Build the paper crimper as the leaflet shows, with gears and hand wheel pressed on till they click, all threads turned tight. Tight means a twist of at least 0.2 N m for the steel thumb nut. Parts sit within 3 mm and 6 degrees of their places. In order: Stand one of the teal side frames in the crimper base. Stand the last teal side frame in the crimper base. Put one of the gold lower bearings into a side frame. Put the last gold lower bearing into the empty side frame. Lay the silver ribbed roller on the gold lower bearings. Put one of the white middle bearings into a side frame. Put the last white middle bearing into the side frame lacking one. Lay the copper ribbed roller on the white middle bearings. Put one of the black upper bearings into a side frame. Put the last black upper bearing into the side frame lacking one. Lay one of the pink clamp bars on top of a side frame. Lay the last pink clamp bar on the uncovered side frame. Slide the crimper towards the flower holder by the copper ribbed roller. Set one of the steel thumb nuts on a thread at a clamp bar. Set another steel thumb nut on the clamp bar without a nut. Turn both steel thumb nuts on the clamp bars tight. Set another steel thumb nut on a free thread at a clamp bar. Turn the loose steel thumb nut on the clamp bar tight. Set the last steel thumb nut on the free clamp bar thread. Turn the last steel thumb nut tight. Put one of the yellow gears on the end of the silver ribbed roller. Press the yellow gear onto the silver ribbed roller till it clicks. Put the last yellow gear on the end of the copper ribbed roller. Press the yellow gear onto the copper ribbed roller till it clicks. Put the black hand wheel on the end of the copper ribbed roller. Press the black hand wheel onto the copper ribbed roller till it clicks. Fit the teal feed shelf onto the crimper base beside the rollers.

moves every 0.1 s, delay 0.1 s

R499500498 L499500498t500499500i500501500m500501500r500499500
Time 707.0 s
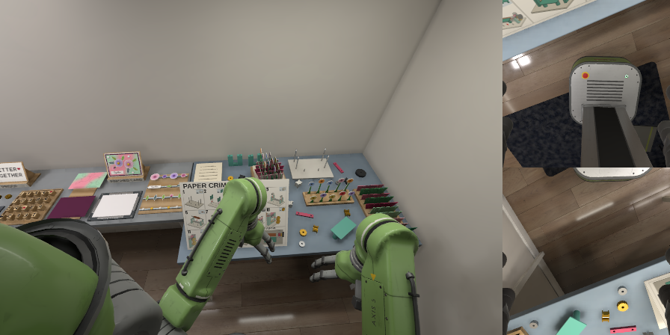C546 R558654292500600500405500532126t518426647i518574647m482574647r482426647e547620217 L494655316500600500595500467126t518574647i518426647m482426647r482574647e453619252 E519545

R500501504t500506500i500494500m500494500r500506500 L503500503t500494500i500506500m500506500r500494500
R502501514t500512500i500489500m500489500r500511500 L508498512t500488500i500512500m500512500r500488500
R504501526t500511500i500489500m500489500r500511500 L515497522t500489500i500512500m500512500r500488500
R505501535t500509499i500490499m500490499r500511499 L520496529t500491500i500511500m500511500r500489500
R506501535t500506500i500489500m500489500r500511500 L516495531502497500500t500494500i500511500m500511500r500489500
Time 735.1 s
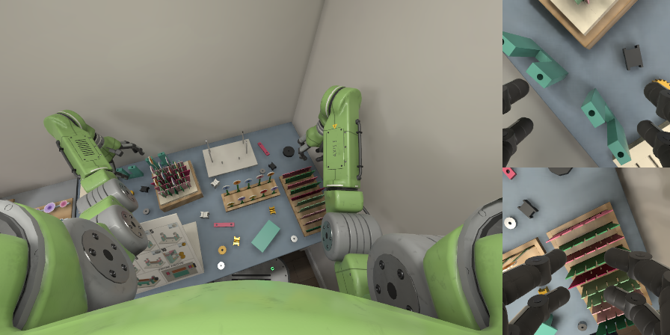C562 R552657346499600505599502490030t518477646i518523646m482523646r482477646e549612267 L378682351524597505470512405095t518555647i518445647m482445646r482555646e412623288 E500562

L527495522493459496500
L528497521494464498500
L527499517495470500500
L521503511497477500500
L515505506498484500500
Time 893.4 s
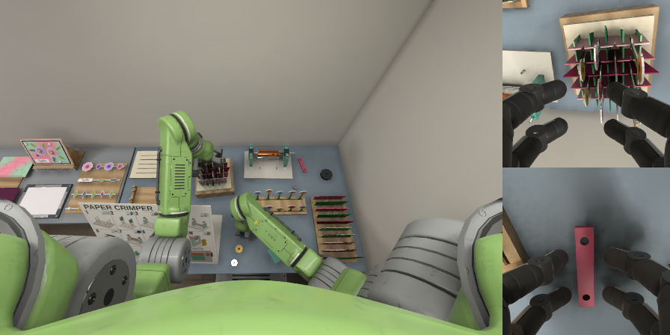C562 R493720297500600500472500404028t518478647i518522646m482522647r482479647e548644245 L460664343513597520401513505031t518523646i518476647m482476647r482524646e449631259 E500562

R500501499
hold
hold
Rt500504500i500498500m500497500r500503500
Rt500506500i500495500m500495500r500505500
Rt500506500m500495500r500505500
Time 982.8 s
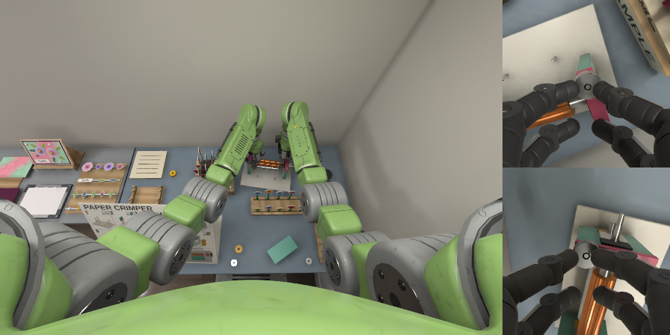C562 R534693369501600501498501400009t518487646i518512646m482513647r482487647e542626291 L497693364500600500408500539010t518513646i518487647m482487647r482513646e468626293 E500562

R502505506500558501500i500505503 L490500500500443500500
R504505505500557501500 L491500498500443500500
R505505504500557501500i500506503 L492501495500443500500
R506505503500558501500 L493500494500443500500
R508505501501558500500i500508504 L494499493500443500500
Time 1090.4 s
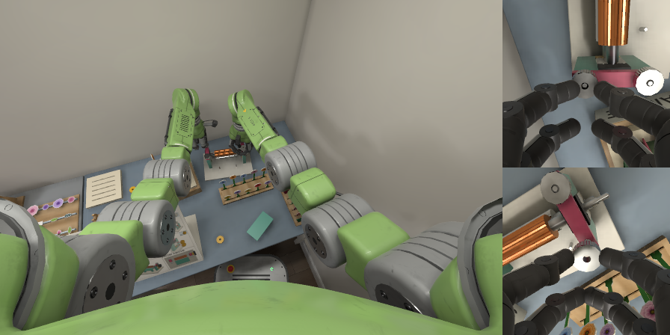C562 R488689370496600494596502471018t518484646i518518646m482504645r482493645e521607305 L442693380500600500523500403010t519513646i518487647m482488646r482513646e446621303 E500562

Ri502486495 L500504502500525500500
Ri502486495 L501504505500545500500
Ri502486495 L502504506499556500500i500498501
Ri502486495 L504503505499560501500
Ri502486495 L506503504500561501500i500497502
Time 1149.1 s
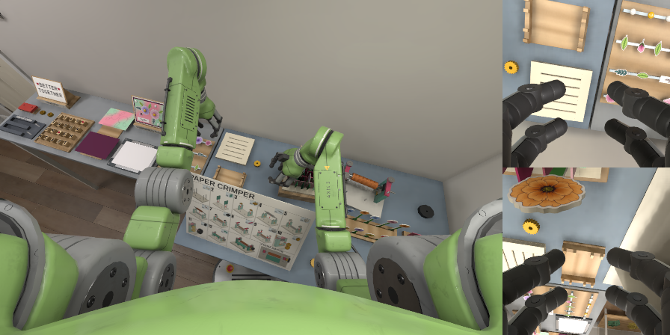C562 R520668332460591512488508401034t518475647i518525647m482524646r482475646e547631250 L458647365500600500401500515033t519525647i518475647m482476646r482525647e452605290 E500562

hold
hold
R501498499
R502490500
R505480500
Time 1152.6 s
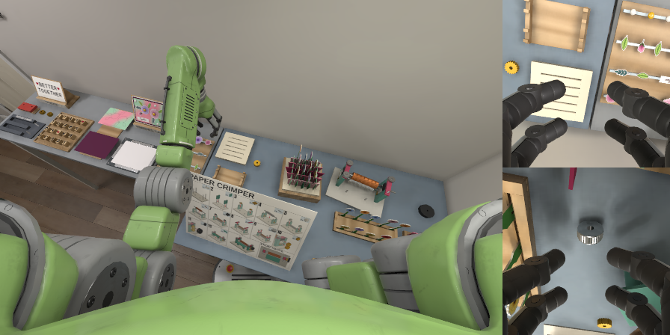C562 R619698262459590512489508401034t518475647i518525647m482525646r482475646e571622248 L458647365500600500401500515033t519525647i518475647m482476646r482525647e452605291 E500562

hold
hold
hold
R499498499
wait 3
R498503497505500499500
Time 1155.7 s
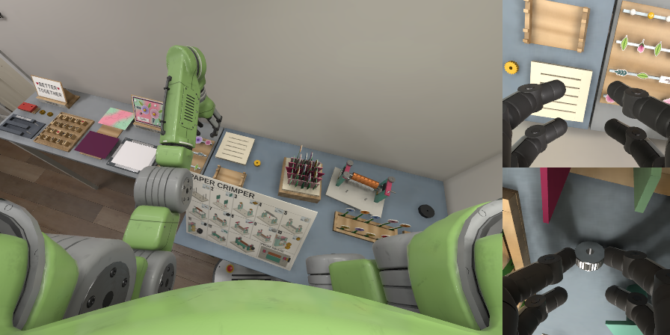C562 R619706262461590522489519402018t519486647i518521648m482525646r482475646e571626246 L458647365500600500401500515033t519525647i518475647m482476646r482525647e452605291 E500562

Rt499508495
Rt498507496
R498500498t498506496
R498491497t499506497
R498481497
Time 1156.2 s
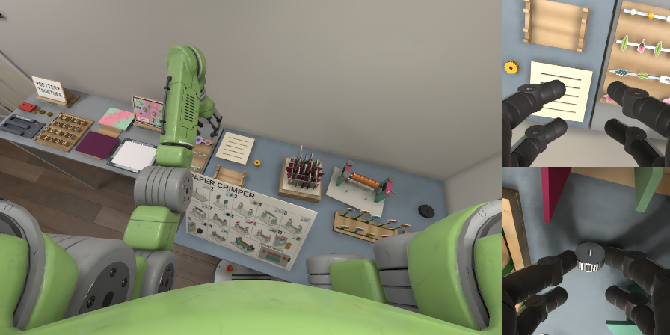C562 R619706261461590522489519402019t517487645i518522649m482525646r482475646e570625246 L458647365500600500401500515033t519525647i518475647m482476646r482525647e452605291 E500562

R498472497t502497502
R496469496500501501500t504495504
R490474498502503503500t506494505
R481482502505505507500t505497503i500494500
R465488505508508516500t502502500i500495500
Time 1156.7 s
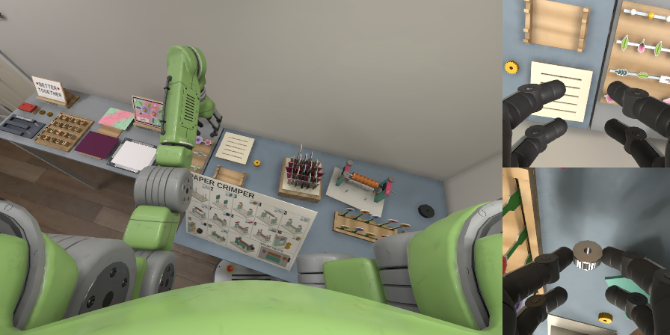C562 R616693261460588525486521403022t522481650i518519649m482525646r482475646e566620245 L458647365500600500401500515033t519525647i518475647m482476646r482525647e452605291 E500562

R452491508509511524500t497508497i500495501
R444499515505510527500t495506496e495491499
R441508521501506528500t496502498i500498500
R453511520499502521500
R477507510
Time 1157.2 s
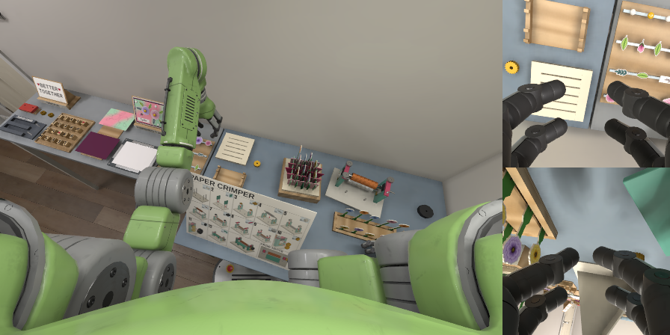C562 R589693269432562539463517409011t518486647i518513649m482525646r482475646e562620246 L458648365500600500401500515033t519525647i518475647m482476646r482525647e452606291 E500562

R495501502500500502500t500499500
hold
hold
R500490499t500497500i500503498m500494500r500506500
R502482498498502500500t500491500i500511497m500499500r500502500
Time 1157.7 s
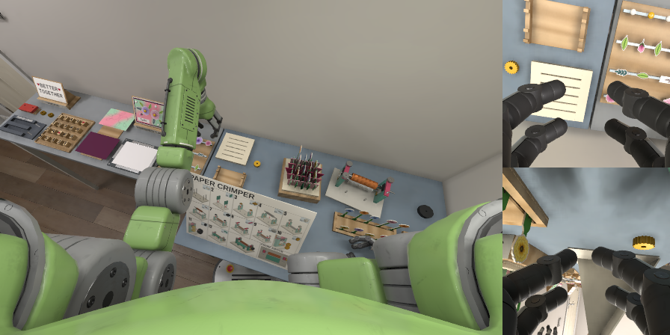C562 R586693270430560539462515409012t518485647i518513649m482524646r482475646e562619246 L458648365500600500401500515033t519525647i518475647m482476646r482525647e452606291 E500562

R517490491488511501500t500489500i500513498m500502500r500498500e506491498
R531504484477522502500
R538508484470530501500
R534506488467535500500
R526502495467537497500
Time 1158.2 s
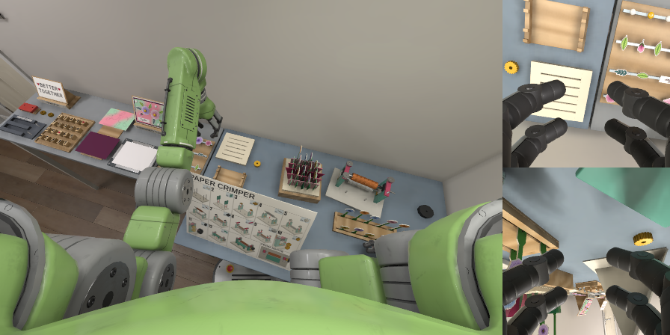C562 R598692266439570538438489422035t518474647i518525647m482525646r482474646e564620245 L458648365500600500401500515033t519525647i518475647m482476646r482525647e452605291 E500562

R517500501467538494500
R511501507469539490500
R507503510471538487500
R507505511474535485500
R507507510479532484500
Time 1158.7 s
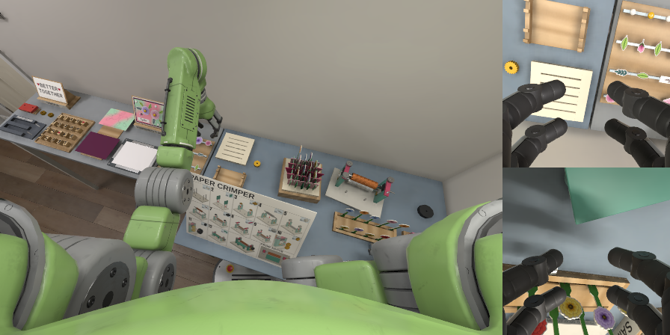C562 R609694267477596518403476500036t518474647i518526647m482526646r482474646e546632245 L458648365500600500401500515033t519525647i518475647m482476646r482525647e452605291 E500562

R507510508484526486500
R506511506489520488500
R504512503494512493500
R501511501498506497500
R500507499
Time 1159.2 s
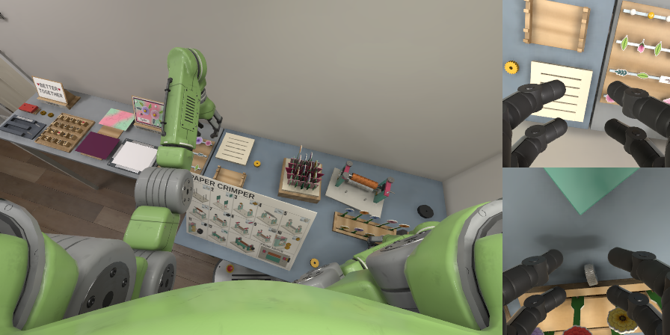C562 R612700270500600500407500537036t518474647i518526647m482526646r482474646e540635243 L458648365500600500401500515033t519525647i518475647m482476646r482525647e452605291 E500562

hold
hold
hold
R500505498
R500511497
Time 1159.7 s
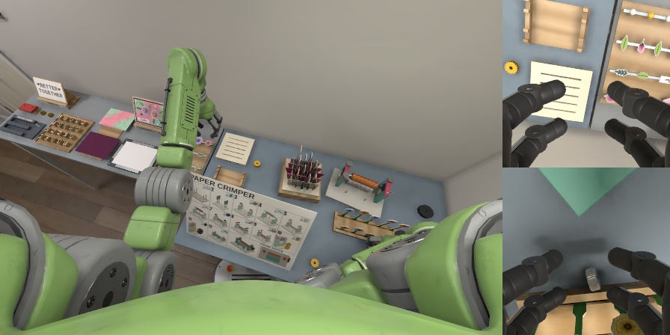C562 R612702270500600500408500538036t518474647i518526647m482526646r482474646e540636243 L458648365500600500401500515033t519525647i518475647m482476646r482525647e452605291 E500562

R499514497
R499513498
R500508499
hold
R502499499
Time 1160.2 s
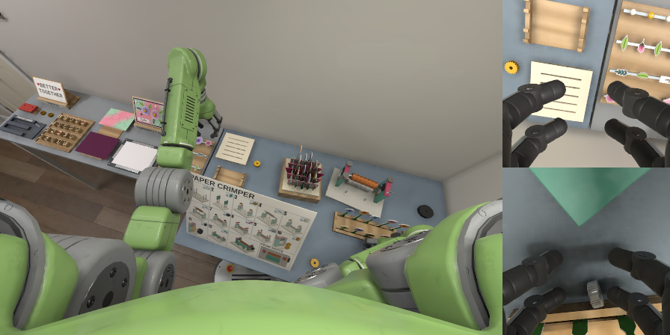C562 R612708269500600500408500538036t518474647i518526647m482526646r482474646e540637243 L458648365500600500401500515033t519525647i518475647m482476646r482525647e452605291 E500562

R504499499
R506499498
R507498498
R508497498
R508497499
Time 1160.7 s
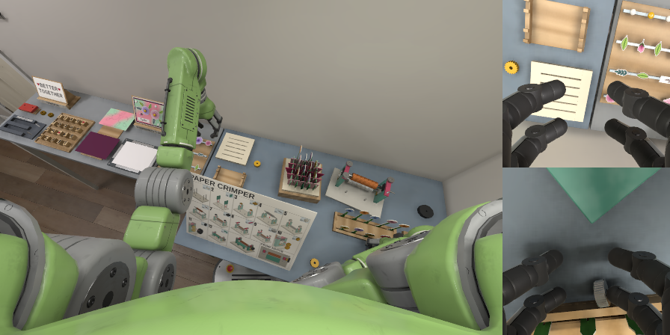C562 R615707269500600500408500538036t518474647i518526647m482526646r482474646e543637244 L458648365500600500401500515033t519525647i518475647m482476646r482525647e452605291 E500562

R505495499
R501493499
R496491503
R492490506
R494493505
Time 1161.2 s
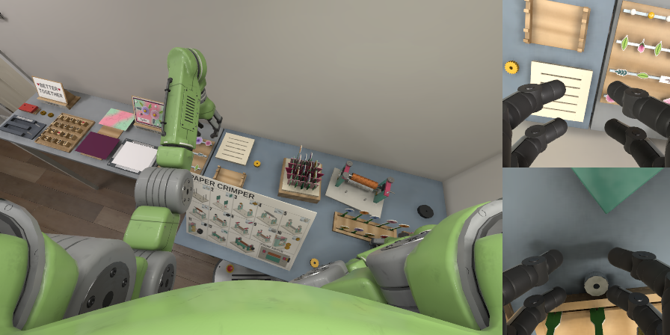C562 R616705270500600500408500538036t518474647i518526647m482526646r482474646e544637244 L458648365500600500401500515033t519525647i518475647m482476646r482525647e452605291 E500562

hold
hold
hold
R499505499500498500500
R499511499501497500500
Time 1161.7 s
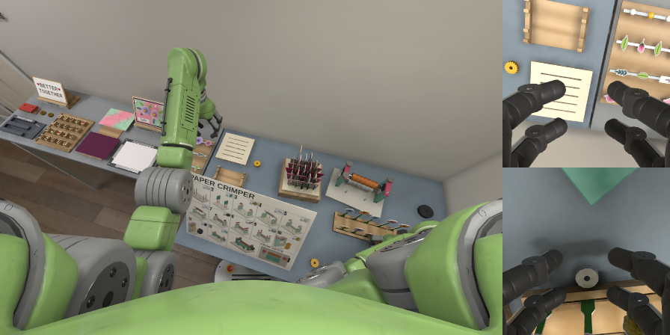C562 R615704271500600500407500537036t518474647i518526647m482526646r482474646e543636244 L458648365500600500401500515033t519525647i518475647m482476646r482525647e452605291 E500562

R500513499501497500500
R501512499500497500500
R500511499
R500508500
R500504499
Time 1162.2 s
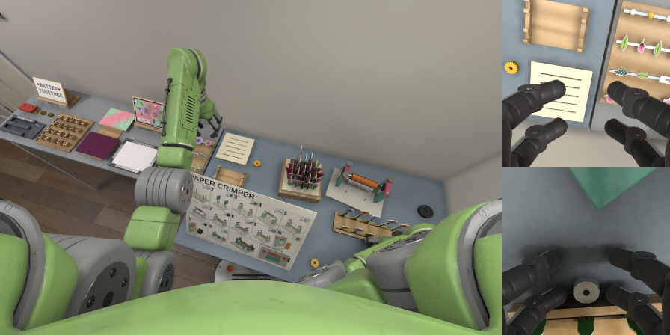C562 R615710271500600500406500534036t518474647i518526647m482526646r482474646e544638244 L458648365500600500401500515033t519525647i518475647m482476646r482525647e452605291 E500562

R499501499
hold
hold
Rt500503500i500497500m500497500r500502500
Rt500505500i500495500m500495500r500504500
Rt500505500r500504500
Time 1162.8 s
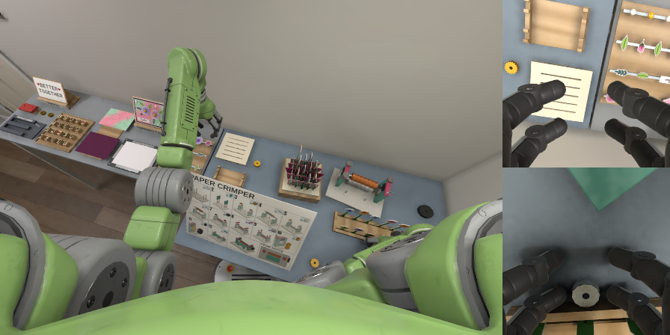C562 R615710271500600500406500534033t518475647i518525647m482524646r482474646e544638244 L458648365500600500401500515033t519525647i518475647m482476646r482525647e452605291 E500562

Rt500505500i500495500m500495500r500504500
Rt500504500i500496500r500504500
Rt500501500i500499500m500499500r500501500
Rt500504498i500494498m500494498r500506498
Rt500501500i500499500m500499500r500502500
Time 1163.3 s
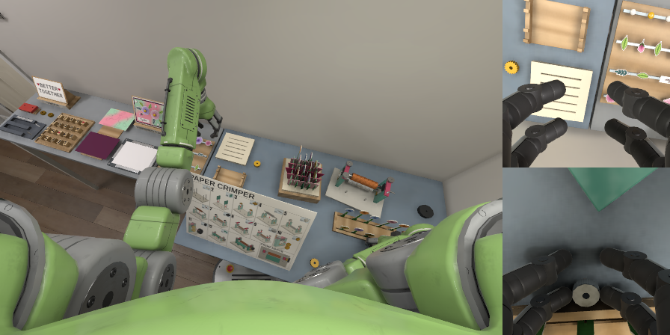C562 R615710271500600500406500534022t518481647i518519647m482519646r482479646e544638244 L458648365500600500401500515033t519525647i518475647m482476646r482525647e452605291 E500562

Rt500502499i500497499m500497499r500502499
Rt500504499i500494498m500493498r500507498
Rt500499501i500501501m500500501r500502501
Rm500500501
R500500498
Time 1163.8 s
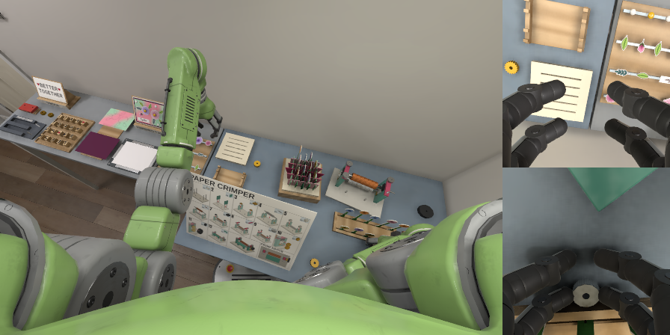C562 R615710271500600500406500534013t518485645i518514645m482518646r482481646e544638244 L458648365500600500401500515033t519525647i518475647m482476646r482525647e452605291 E500562

R498500494
R496500489i500501500
R495500485
R495500484r500502500
R495500485m500498499r500502499
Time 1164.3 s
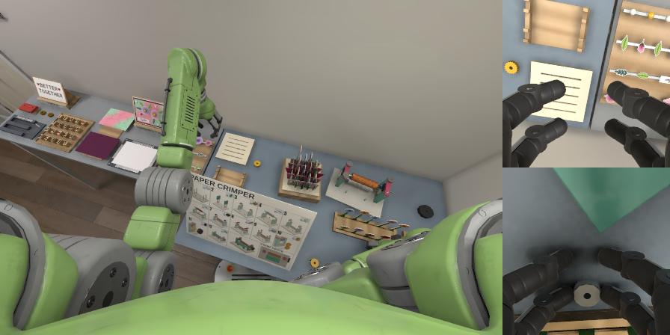C562 R614710267500600500406500534020t518482647i518518647m482519647r482481647e541637243 L458648365500600500401500515033t519525647i518475647m482476646r482525647e452605291 E500562

R496500488
R498500493
R499500497
hold
Rm500498499
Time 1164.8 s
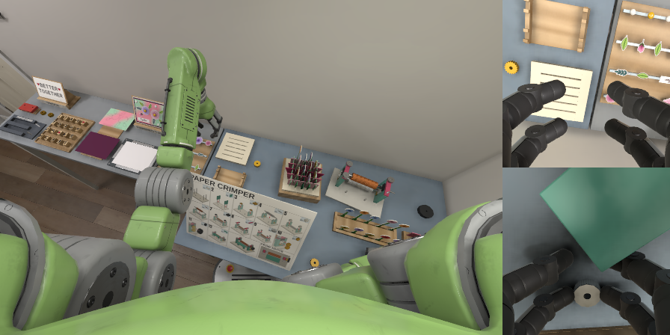C562 R612710263500600500406500534020t518482647i518518647m482519647r482482647e539637243 L458648365500600500401500515033t519525647i518475647m482476646r482525647e452605291 E500562

Rt500497500i500502500m500500499r500499500
Rt500491499i500508500m500506499r500493499
Rt501489499m500508499r500491499
Rt500493500m500507500r500493500
Rt500499501i500504500m500503501
Ri500503500r500500501
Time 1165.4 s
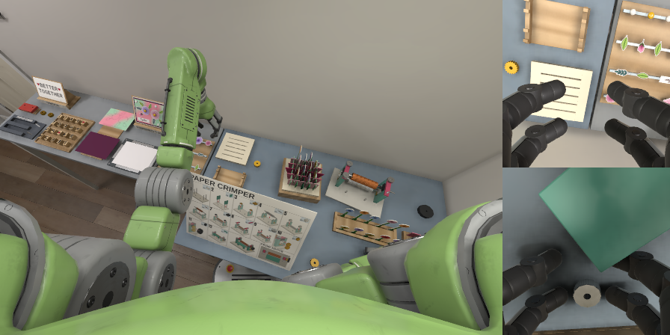C562 R612710263500600500406500534037t518472647i518525647m482526646r482474646e539637243 L458648365500600500401500515033t519525647i518475647m482476646r482525647e452605291 E500562

Rt500502500
Ri500501500
R500499499i500499500
R500494499
R500489500
R502490505501499500500
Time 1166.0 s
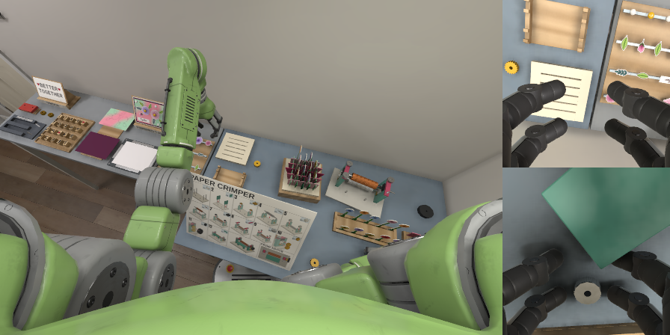C562 R613708263500600500406500534036t518474647i518526647m482526647r482474647e538637243 L458648365500600500401500515033t519525647i518475647m482476646r482525647e452605291 E500562

R503493509503498499500
R504495512503498499500
R504495512503498499500
R504495512503498499500
R504495511503499499500
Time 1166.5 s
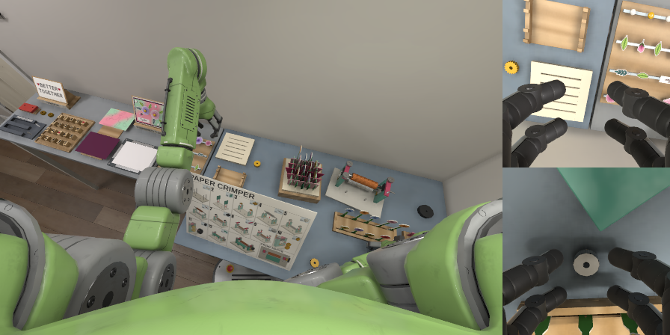C562 R615705269501600505405500530036t518474647i518526647m482526647r482474647e540637243 L458648365500600500401500515033t519525647i518475647m482476646r482525647e452605291 E500562

R503497507
hold
R499499499501500500500
hold
hold
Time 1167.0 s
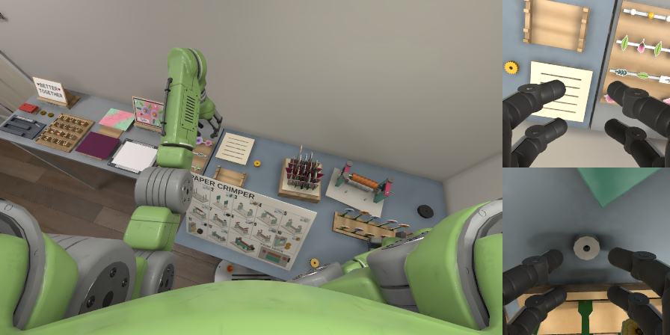C562 R615705271502600507405500530036t518474647i518526647m482526647r482474647e541637243 L458648365500600500401500515033t519525647i518475647m482476646r482525647e452605291 E500562

R499507500
R499513500
R499514500500499499500
R500510499
R500505499
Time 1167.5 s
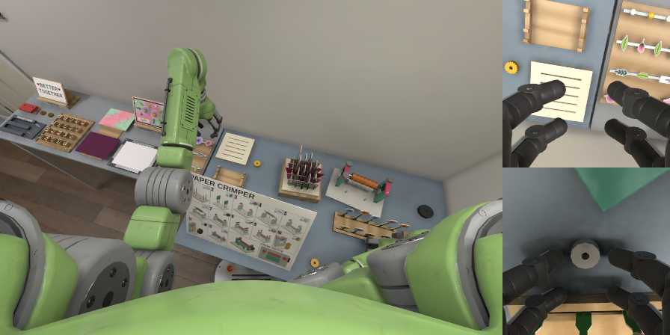C562 R615710271502600507404500529036t518474647i518526647m482526647r482474647e541638243 L458648365500600500401500515033t519525647i518475647m482476646r482525647e452605291 E500562

hold
hold
Rt500505500i500495500m500495500r500506500
R499499499
Rt500505500m500495500r500506500
Rt500505500i500495500m500495500r500506500
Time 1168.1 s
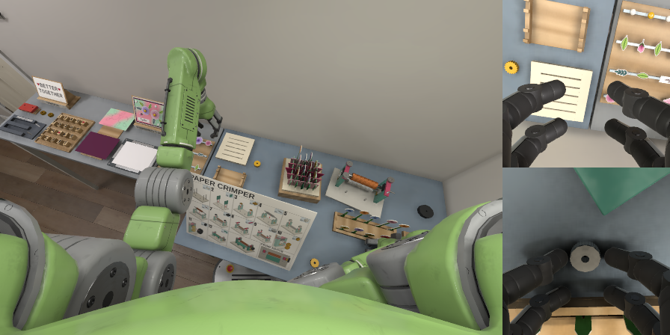C562 R615710271502600507404500529028t518478647i518522646m482522647r482479647e541638243 L458648365500600500401500515033t519525647i518475647m482476646r482525647e452605291 E500562

Rt500505500i500495500m500495500r500506500
Rt500505500i500495500m500495500r500506500
Rt500501500i500499500m500495500r500506500
Rm500495500r500506500
Rm500495500r500506500
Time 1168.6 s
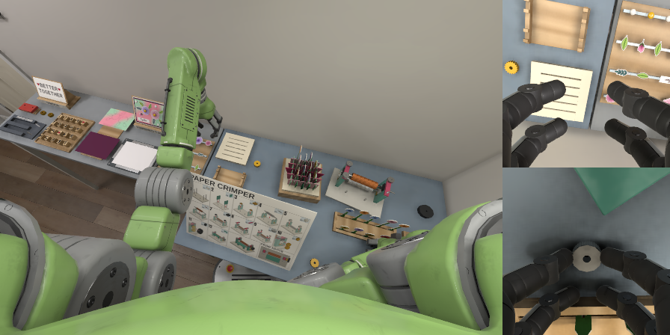C562 R615710271503600507404500529021t518482647i518519647m482515647r482487647e541638243 L458648365500600500401500515033t519525647i518475647m482476646r482525647e452605291 E500562

Rm500495500r500506500
Rm500495500r500506500
Rm500494500
Rm500494500
Rt500503499i500497499m500497499r500503498
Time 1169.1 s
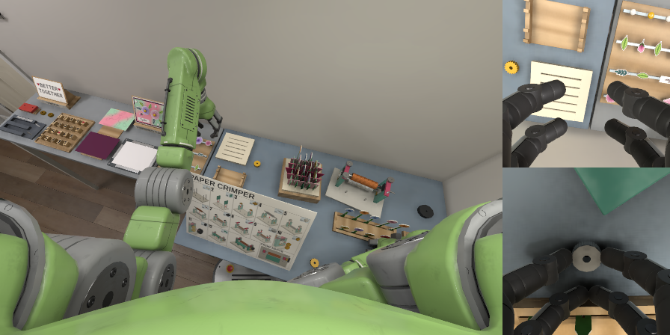C562 R615710271503600507404500529022t518482647i518519647m482509647r482494647e541638243 L458648365500600500401500515033t519525647i518475647m482476646r482525647e452605291 E500562

Rt500507498i500491497m500493496r500509496
Rt500511496i500486495m500488493r500515493
Rt500511496i500484494m500486493r500516492
Rt500511496i500484494m500486493
hold
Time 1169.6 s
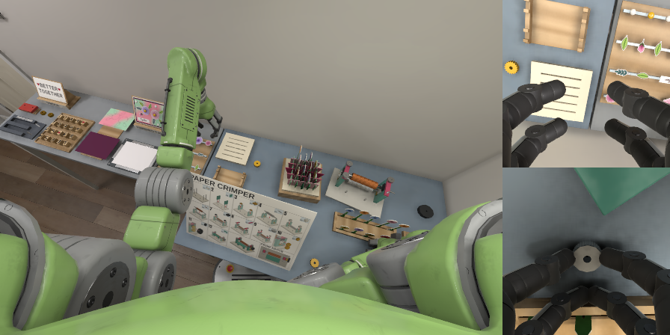C562 R615710271503600507404500529018t518484647i518518646m482507646r482496646e541638243 L458648365500600500401500515033t519525647i518475647m482476646r482525647e452605291 E500562

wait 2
R500490500
R500481499
R502477497500498501500
R505477492499496502500
R512472485497491505500
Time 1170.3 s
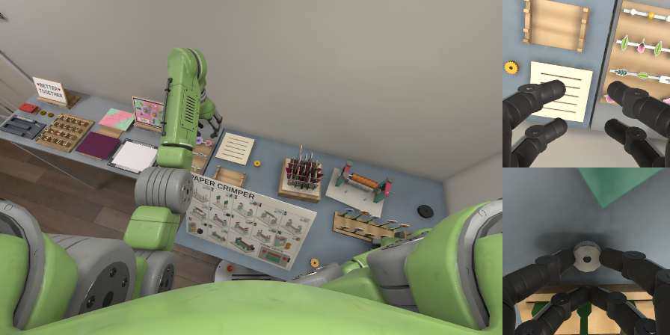C562 R615704271502600507404500528018t518484647i518518646m482507646r482496646e541637243 L458648365500600500401500515033t519525647i518475647m482476646r482525647e452605291 E500562

R519466480495485509500
R522455483494477514500
R521447492495470517500
R515445510498463517500
R507449527502457515500
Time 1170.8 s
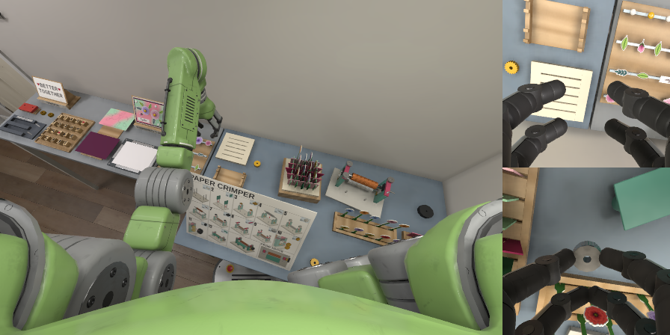C562 R624681264481598495402480490018t518484647i518518646m482507646r482496646e564622250 L458648365500600500401500515033t519525647i518475647m482476646r482525647e452605291 E500562

R499457541507454511500
R494467550511453507500
R493477555513453503500
R494486558514454501500
R496495558515454498500
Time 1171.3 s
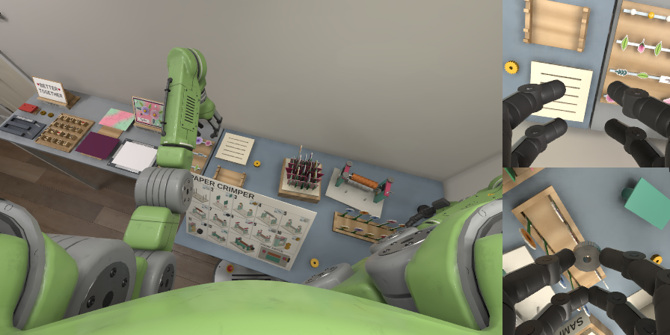C562 R624663289474596489447476419018t518484647i518518646m482507646r482496646e572606260 L458648365500600500401500515033t519525647i518475647m482476646r482525647e452605290 E500562

R497503556515455496500
R500511550513458494500
R502516543511462494500
R503520533509468495500
R504522523507476496500
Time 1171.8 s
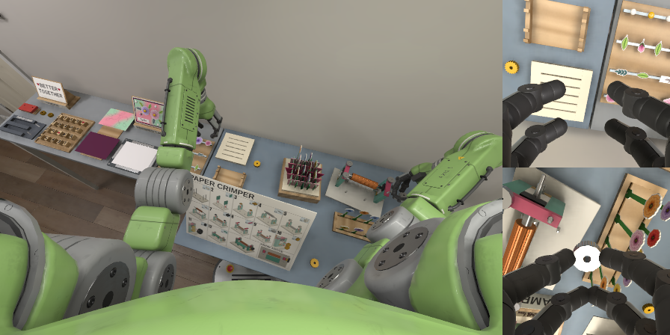C562 R623666313486599494513496401018t518484647i518518646m482507646r482496646e573610267 L458648365500600500401500515033t519525647i518475647m482476646r482525647e452605290 E500562

R503519512505486497500
R501515503503493498500
R500508499
hold
hold
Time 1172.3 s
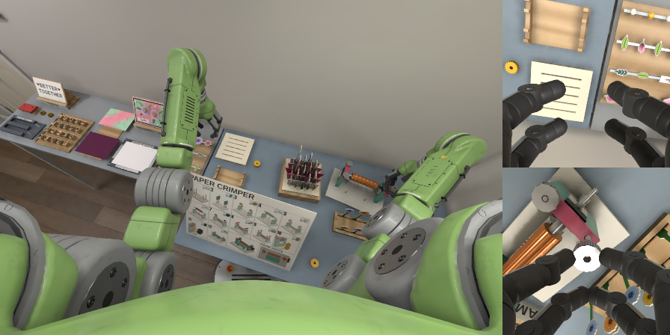C562 R625675320491600497538501407018t518484647i518518646m482507646r482496646e573614269 L458648365500600500401500515033t519525647i518475647m482476646r482525647e452605290 E500562

hold
R499506498500499500500
R499512498500497500500
R499513498
R499511498500498500500
